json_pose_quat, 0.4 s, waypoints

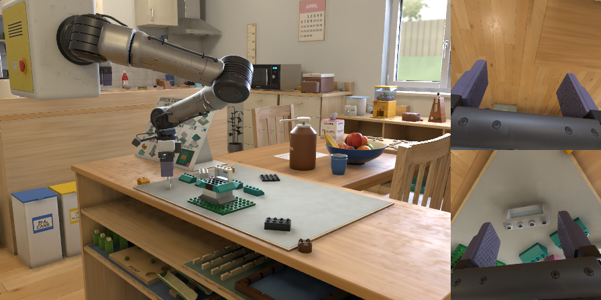R 306 -129 69, 0 0 -100, 54 84 0, 79. L 372 525 334, 0 0 -100, 0 -100 0, 94. Base. Camera -397 -1330 413, 61 77 -20, 78 -62 -1
{"right": {"position": [0.306, -0.129, 0.069], "rotation": [0.001, 0.280, 0.960, -0.001], "gripper": 0.079}, "left": {"position": [0.372, 0.525, 0.334], "rotation": [0.000, -1.000, 0.000, 0.000], "gripper": 0.094}, "base": [0.000, 0.000, 0.000]}

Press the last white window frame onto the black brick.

{"right": {"position": [0.308, -0.130, 0.033], "rotation": [-0.003, 0.280, 0.960, 0.000], "gripper": 0.051}}
